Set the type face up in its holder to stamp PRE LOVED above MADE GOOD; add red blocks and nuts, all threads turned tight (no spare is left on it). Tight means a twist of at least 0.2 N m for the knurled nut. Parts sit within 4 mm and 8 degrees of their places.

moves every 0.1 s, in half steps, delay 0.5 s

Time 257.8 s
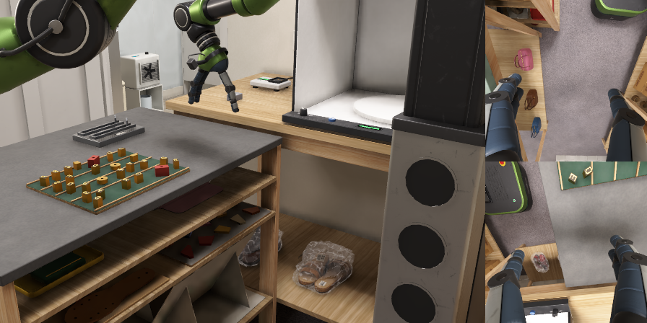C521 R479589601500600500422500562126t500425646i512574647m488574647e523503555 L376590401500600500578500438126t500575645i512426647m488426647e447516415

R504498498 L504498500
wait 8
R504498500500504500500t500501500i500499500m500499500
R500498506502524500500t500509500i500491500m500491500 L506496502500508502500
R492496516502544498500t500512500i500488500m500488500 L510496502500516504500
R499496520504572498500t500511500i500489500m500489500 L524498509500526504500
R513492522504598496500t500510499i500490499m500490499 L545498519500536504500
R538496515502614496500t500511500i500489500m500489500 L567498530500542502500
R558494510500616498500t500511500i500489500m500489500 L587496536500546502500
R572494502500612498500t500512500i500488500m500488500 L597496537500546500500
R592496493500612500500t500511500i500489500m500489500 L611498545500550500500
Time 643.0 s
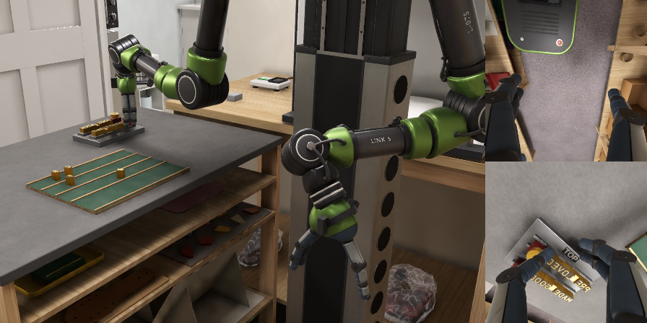C521 R410616650500600500526500404038t500473644i512528646m488528647e474572571 L539635461500600500573500432126t500575645i512426647m488426647e609564491

R484500510t500492501
R486502512t500491501
R488502514
R492500516t500490501
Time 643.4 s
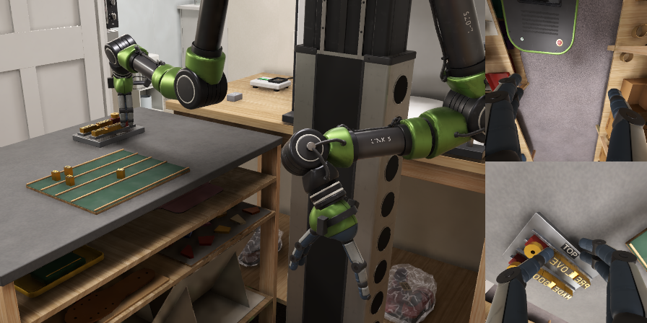C521 R407615649500600500526500404038t500473645i512528646m488528647e473571572 L539635461500600500573500432126t500575645i512426647m488426647e609564491

R494500518
R497500520t500489501
R497500522t500488502
R501500524t500486502
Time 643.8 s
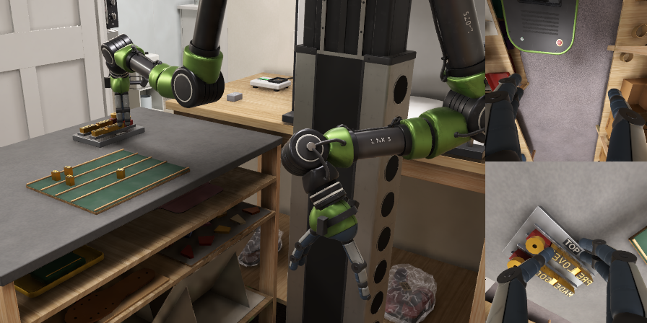C521 R405616650500600500527500404038t500473645i512528646m488528647e471571574 L539635461500600500573500432126t500575645i512426647m488426647e609564491

R505500526t500485502
R507502524t500487501
R505502522
R502500500500500500500t500486502
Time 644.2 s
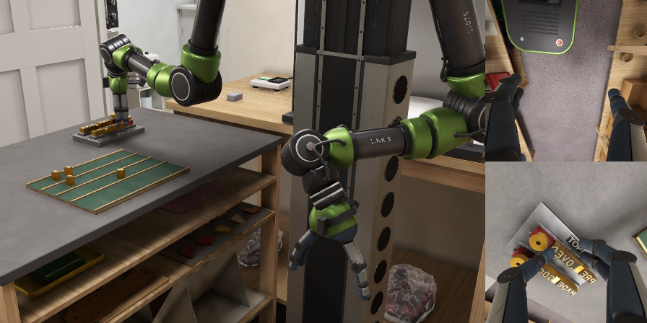C521 R403615652500600500527500404036t500474644i512528646m488528647e469570575 L539635461500600500573500432126t500575645i512426647m488426647e609564491

hold
Rt500507500
R502496494t500511499
hold
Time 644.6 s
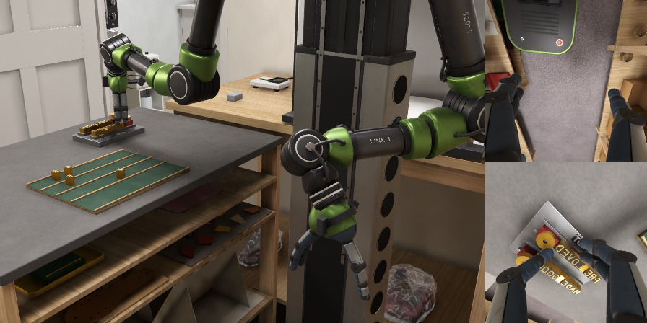C521 R403616655500600500527501404048t500463646i512528646m488528647e468570577 L539635461500600500573500432126t500575645i512426647m488426647e609564491

Rt500508498
R502498502t500508498
R496498510t500507498
R495496520500502498500t500506499
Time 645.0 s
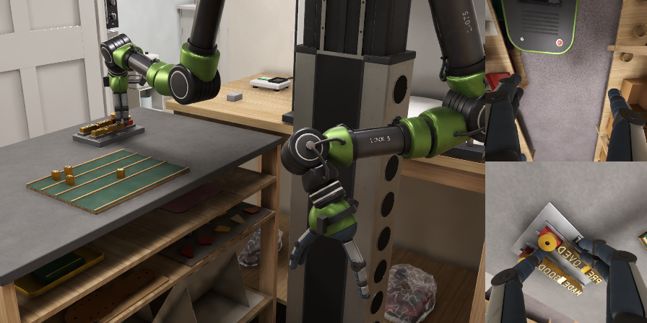C521 R403615654499600500527500404046t500464647i512528646m488528647e469570576 L539635462500600500573500432126t500575645i512426647m488426647e609564491

R503496526
R513498530t500505500i500494500m500493500
R523502529t500510501i500489500m500488500
R525502527t500498501i500489500m500488500
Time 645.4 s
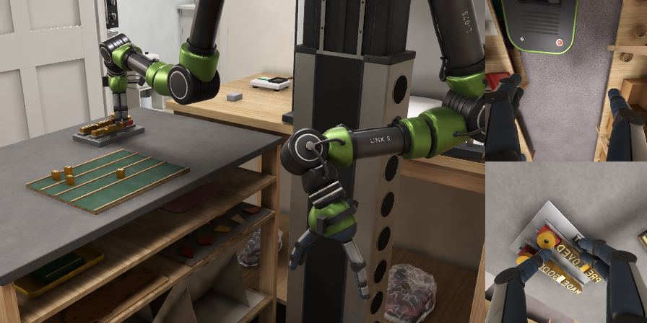C521 R403615654499600500528500404040t500471645i512528646m488528647e468570577 L539635462500600500573500432126t500575645i512426647m488426647e609564491

R520502517500502500500i500489500m500489500
Rt500505498i500500499m500499499
Rt500520494i500492497m500492496
R500498500500502500500t500529488i500485492m500485492
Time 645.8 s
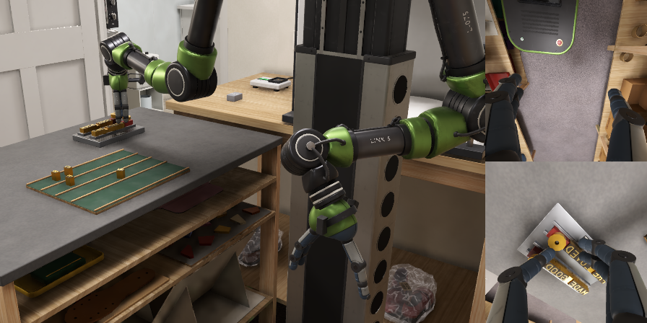C521 R404615660500600500527500404026t500477646i512521646m488521647e467569580 L539635461500600500573500432126t500575645i512426647m488426647e609564491

R500498498500502500500t500528486i500481491m500481491
R502498496500504500500t500527487i500481492m500480491
R502496496500504500500
R502496496500508500500i500481492
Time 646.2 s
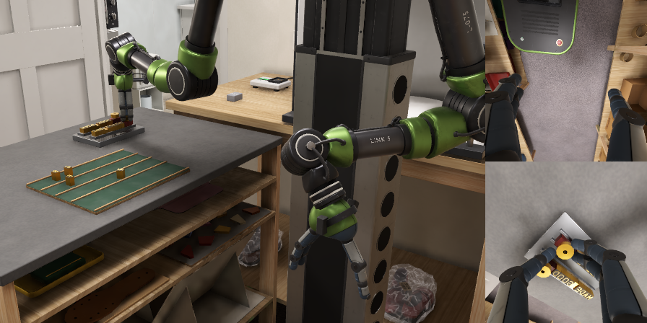C521 R406616661500600500526500403019t500479645i512516646m488515646e467569580 L539635461500600500573500432126t500575645i512426647m488426647e609564491

R502496496500516500500
R502496496500524500500
R502496496500534500500
R502496496500542500500
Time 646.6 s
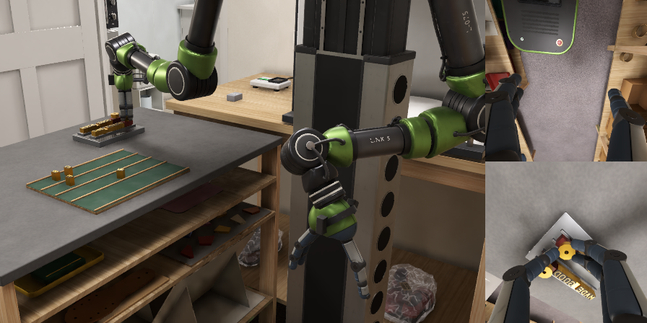C521 R406616662500600500524500403016t500482644i512515645m488515645e467569580 L539635462500600500573500432126t500575645i512426647m488426647e609564491

R502496496502548500500
R502496496502550500500
R502496496500552500500
R502496496500552500500
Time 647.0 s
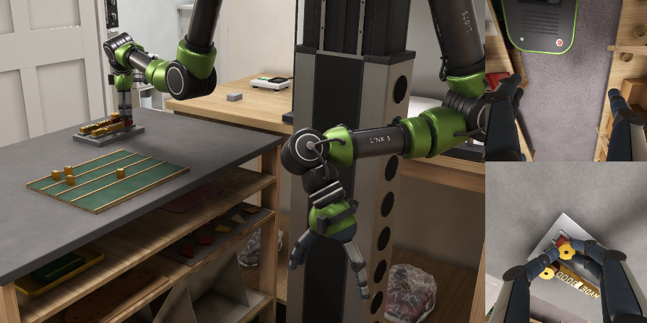C521 R406616662500600500513500401016t500482644i512515645m488515645e466568581 L539635462500600500573500432126t500575645i512426647m488426647e609564491

R502496496500552500500
R502498496500552500500
R500496496500552500500
R502498496500546500500
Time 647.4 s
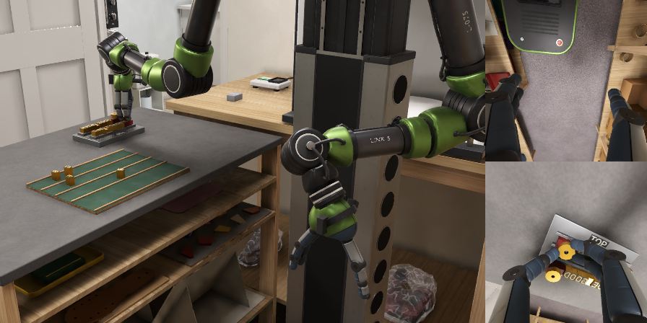C521 R406616662500600500486500401016t500482644i512514645m488515645e463567582 L539635462500600500573500432126t500575645i512426647m488426647e609564491

R500496496500530500500
Ri500485493m500478490
hold
hold
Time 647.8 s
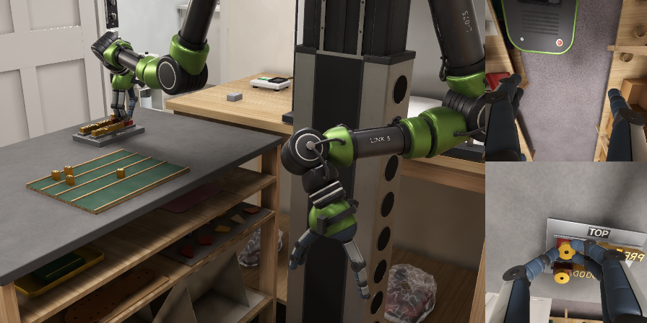C521 R406616662500600500458500409016t500482644i512514645m488515646e460565585 L539635462500600500573500432126t500575645i512426647m488426647e609564491

R498496498500518500500
R498496500500534500500
R498496500500546500500
R496496500502550500500
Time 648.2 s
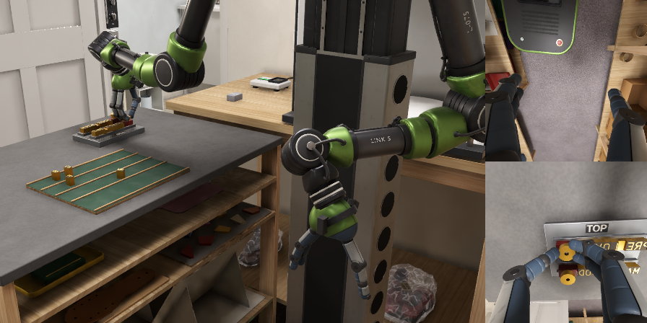C521 R406616661500600500447500415015t500482644i512512644m488516646e458564586 L539635462500600500573500432126t500575645i512426647m488426647e609564491

R496496500502552500500i500487494m500475489
R494496502502552500500
R494496502500550500500i500491496m500474488
R494496504500548500500
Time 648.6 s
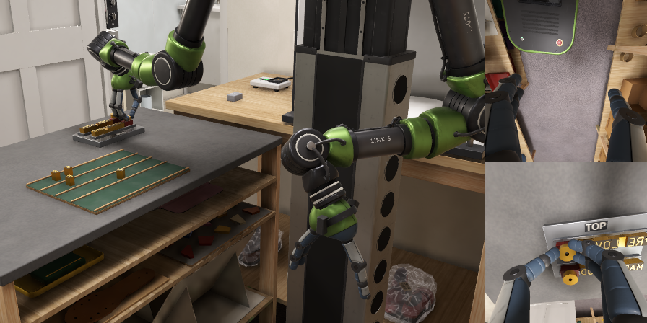C521 R407616661500600499435499424015t500482644i512511644m488517646e457563588 L539635461500600500573500432126t500575645i512426647m488426647e609564491

R494496506502534500500i500494497m500473488
R494496506502520500500
Ri500496498m500471487
hold
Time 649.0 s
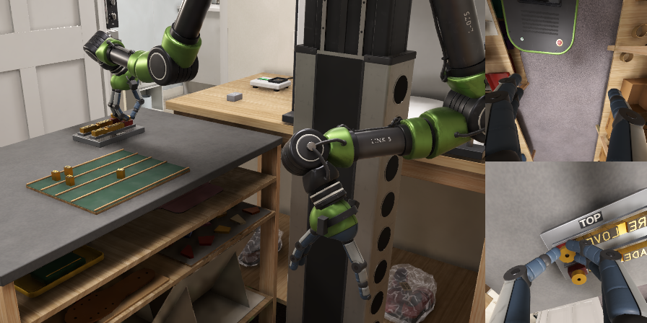C521 R407616661500600500416500445013t500483644i512507643m488518646e453561591 L539635461500600500573500432126t500575645i512426647m488426647e609564491

hold
R500500502500500500500
hold
Ri500498499m500470486
